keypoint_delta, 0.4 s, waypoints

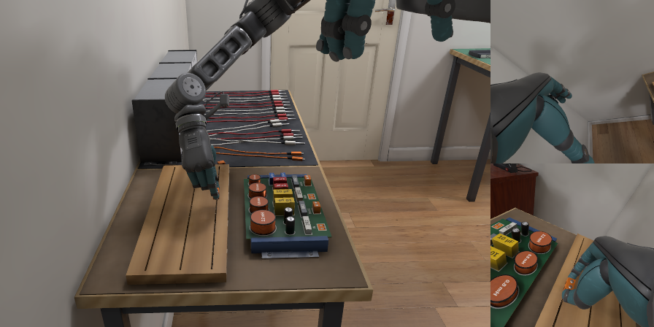R -70 447 750, 25 97 0, 2 0 -100, 7, tips 15 31 124, 16 62 125, 7 45 63, -10 42 57. L 118 55 339, 0 100 0, 90 0 43, 96, tips 15 12 123, 21 -106 124, 4 -106 125, -13 -107 122. Base. Camera 514, 0 45 89, 100 1 0

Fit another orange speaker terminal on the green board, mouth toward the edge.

R559475478500499492500500507t501512497i502487496m500500500r499501499 L500500500 B500500500
